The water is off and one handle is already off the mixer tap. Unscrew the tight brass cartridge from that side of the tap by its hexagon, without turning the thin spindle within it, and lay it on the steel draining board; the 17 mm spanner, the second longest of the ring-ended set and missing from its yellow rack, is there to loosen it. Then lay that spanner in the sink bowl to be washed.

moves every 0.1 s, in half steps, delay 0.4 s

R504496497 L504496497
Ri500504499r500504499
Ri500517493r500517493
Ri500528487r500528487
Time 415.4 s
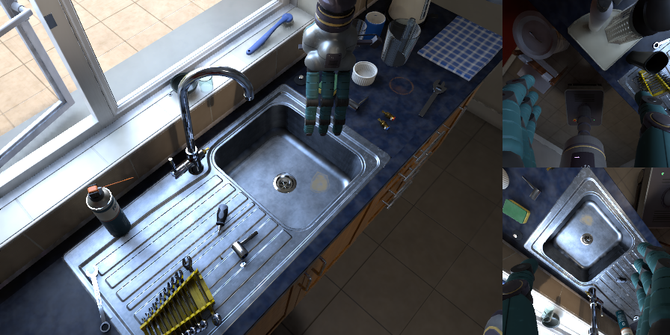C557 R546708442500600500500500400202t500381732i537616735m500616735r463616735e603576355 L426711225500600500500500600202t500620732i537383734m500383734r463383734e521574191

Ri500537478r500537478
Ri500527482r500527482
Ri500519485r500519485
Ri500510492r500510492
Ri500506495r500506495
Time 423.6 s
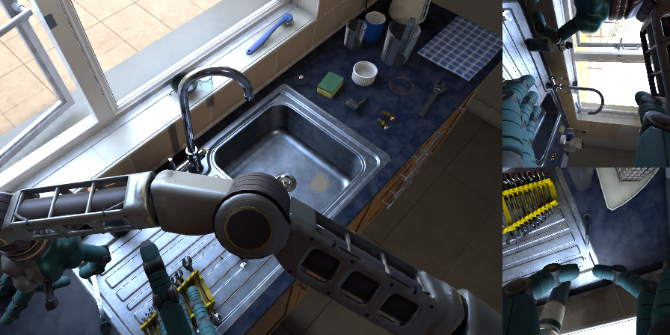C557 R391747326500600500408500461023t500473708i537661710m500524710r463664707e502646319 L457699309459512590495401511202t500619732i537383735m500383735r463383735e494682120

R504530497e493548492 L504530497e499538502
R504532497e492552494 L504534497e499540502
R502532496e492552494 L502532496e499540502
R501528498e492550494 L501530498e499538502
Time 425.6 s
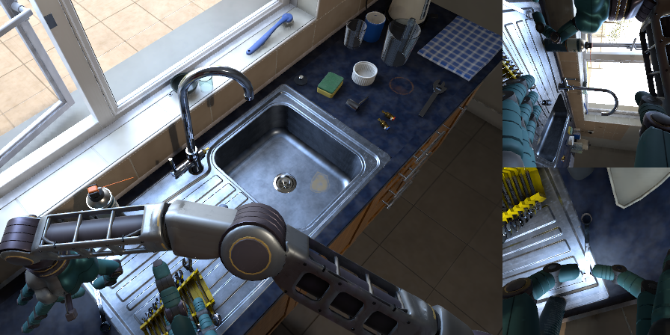C557 R391770326500600500408500461023t500473708i537661710m500524710r463664707e502669319 L457722309458512590495401511202t500620732i537382734m500383735r463382734e494704120

Li500485488r500485488
hold
hold
hold
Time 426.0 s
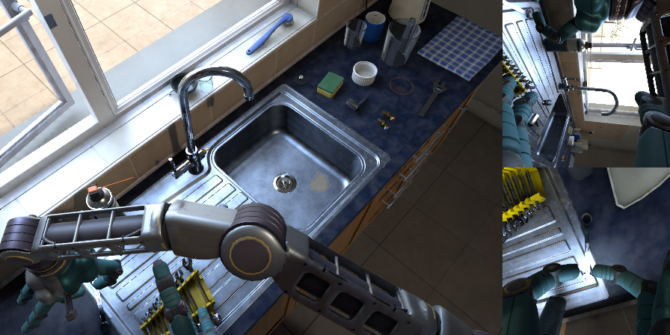C557 R391770326500600500408500461023t500473708i537661710m500524710r463664707e502669319 L457722309458512590495401511202t500619732i537349717m500383735r463349717e494704120

Re491508487
Re490502479
Re490498475
Re488498474
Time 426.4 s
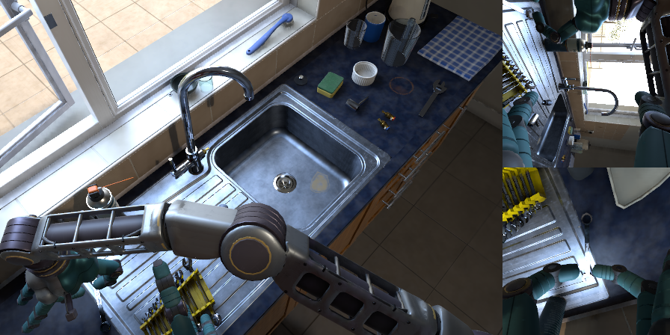C557 R391770326500600500408500461023t500473708i537661710m500524710r463664707e502669319 L457722309458512590495401511202t500619732i537336707m500383735r463336707e494704120

Re489502477
R504498497e488504479 Lt500497500m500503500
R504506497e490510484 Lt500491500m500509500
R501516494e491518491 Lt500488500m500512500
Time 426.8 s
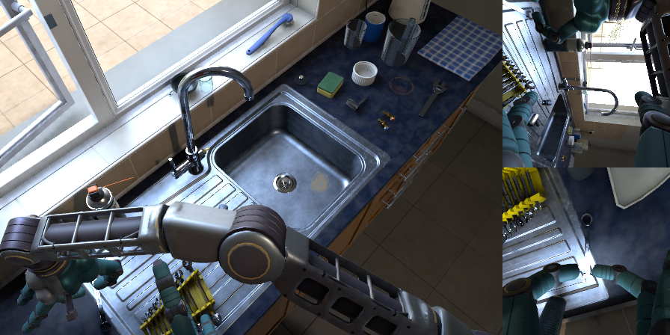C557 R391770326500600500408500461023t500473708i537661710m500524710r463664707e502667316 L457722309458512590495401511202t500619732i537336707m500383735r463336707e494704120

R502530492500498500500e489526495 Lt500490500m500511500
R501542489499498502500 Lt500492500m500511500
R500542491 Lt500494500m500511500
R501538494 Lt500494499m500511499
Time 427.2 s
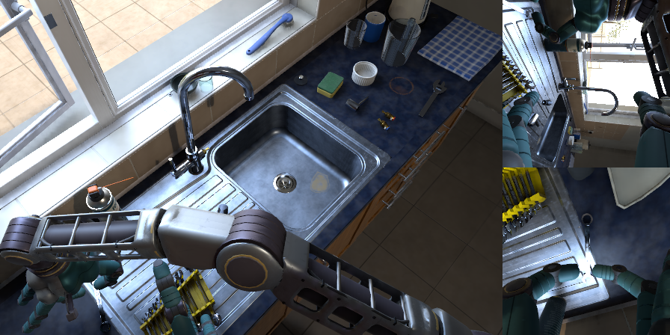C557 R391771326500600500408500461023t500473708i537661710m500524710r463664707e501666313 L457722309458512590495401511195t500613732i537336707m500390735r463336707e494704120

R501530494 Lt500494499m500511499
R503522495 Lt500493499m500512500
R502516496 Lt500492500m500513500
R504512497 Lt500491500m500513500
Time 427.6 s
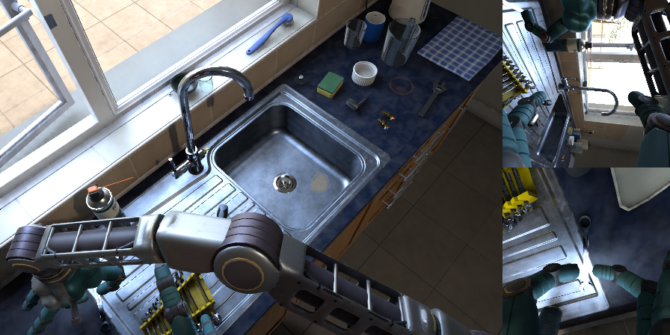C557 R390780325500600500408500460023t500473708i537661710m500524710r463664707e500668313 L457722309458512590495401511173t500604733i537336707m500403735r463336707e494704120

R503508499e490512488 Lt500491500m500512500
R503502499e490508484 Lt500490500m500513500
R502498496 Lt500490500m500513500
Lt500490500m500512500
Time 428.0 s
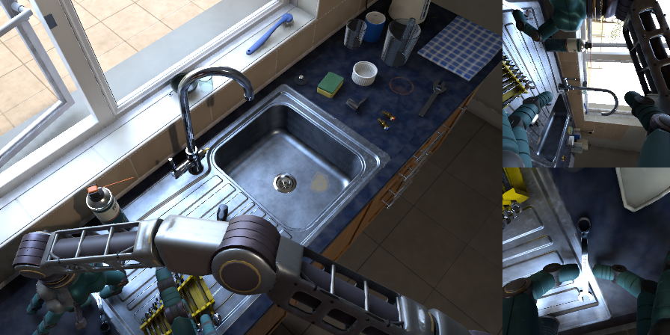C557 R390786324500600500408500460023t500473708i537661710m500524710r463664707e499671313 L457722309458512590495401511147t500595732i537336707m500420734r463336707e494704120

R503498499500498500500 Lt500490500m500512500
Lt500489500m500512500
Lt500489500m500512500
Lt500490500m500512500
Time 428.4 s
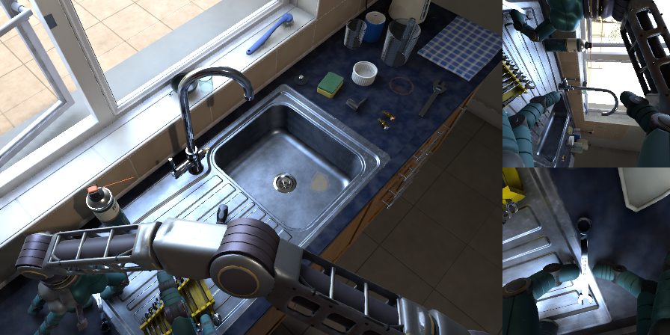C557 R390788324500600500408499460023t500473708i537661710m500524710r463664707e498670312 L457722309458512590495401511120t500584732i537336707m500435734r463336707e494704120

Lt500489500m500512500
R504502497t500499501 Lt500488500m500512500
Lt500488500m500512500
Lt500488500m500511500
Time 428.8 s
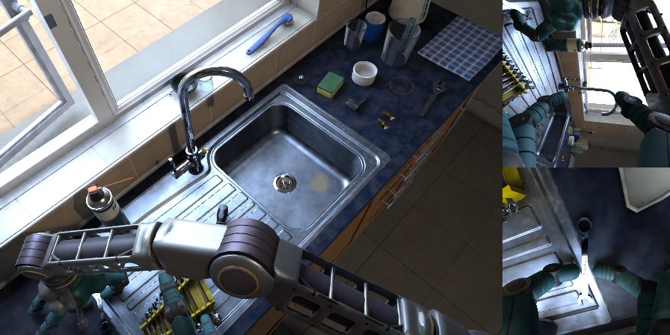C557 R390788324500600499409500459023t500473708i537661710m500524710r463664707e498671312 L457722309458512590495401511094t500572732i537336707m500449734r463336707e494704120

R501502498 Lt500488500m500510500
Lt500488500m500505500
Rt500498502 Lt500488500m500504500
Rt500502501i500503497m500497500 Lt500488500
